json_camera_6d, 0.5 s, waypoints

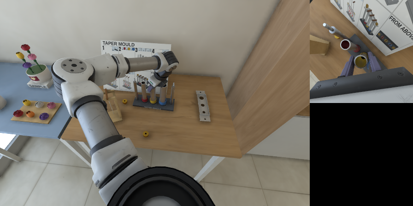R -13 -85 784, -32 38 87, 64 -59 49, 40. Base. Head 6 50. Camera 1458, 0 -64 -77
{"arm": {"position": [-0.013, -0.085, 0.784], "rotation": [-0.699, -0.713, 0.057, 0.640, -0.589, 0.493], "gripper": 0.040}, "base": [0.000, 0.000, 0.000], "head": [0.102, 0.872]}

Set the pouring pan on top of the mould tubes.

{"arm": {"position": [-0.003, -0.118, 0.746], "rotation": [-0.698, -0.714, 0.057, 0.643, -0.589, 0.490], "gripper": 0.074}, "base": [0.000, 0.000, 0.000], "head": [0.098, 0.871]}
